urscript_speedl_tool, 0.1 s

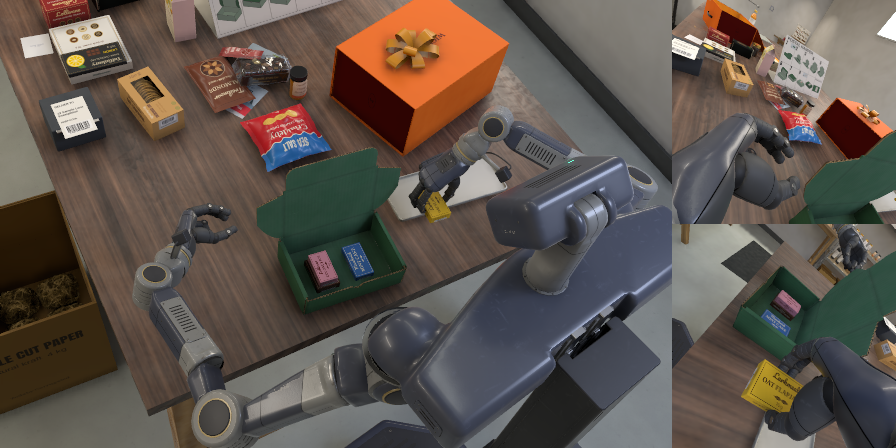R 358 1384 1033, 2 100 1, -92 3 -39, 44, tips 15 17 124, 23 76 125, 6 76 125, -10 43 55, -22 41 51. L -92 1320 903, 81 38 44, 48 0 -88, 23, tips 15 -28 124, 23 -66 126, 6 -66 125, -10 -40 66, -22 -39 60. Base. Camera 1496, 8 82 57, 100 -10 0

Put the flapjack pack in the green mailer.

speedl(in_tool([0.053, 0.224, 0.000, -0.04, -0.01, 0.01]), a=5) # right
rq_move(177) # right
set_thumb([0.000, 0.000, 0.000]) # right
set_index([0.000, 0.000, 0.000]) # right
set_middle([0.000, 0.000, 0.000]) # right
set_ring([0.000, 0.000, 0.000]) # right
set_little([0.000, 0.000, 0.000]) # right
speedl(in_tool([0.000, 0.000, 0.000, 0.00, 0.00, 0.00]), a=5) # left
rq_move(193) # left
set_thumb([0.000, 0.000, 0.000]) # left
set_index([0.000, 0.000, 0.000]) # left
set_middle([0.000, 0.000, 0.000]) # left
set_ring([0.000, 0.000, 0.000]) # left
set_little([0.000, 0.000, 0.000]) # left
set_base([0.000, 0.000, 0.00])
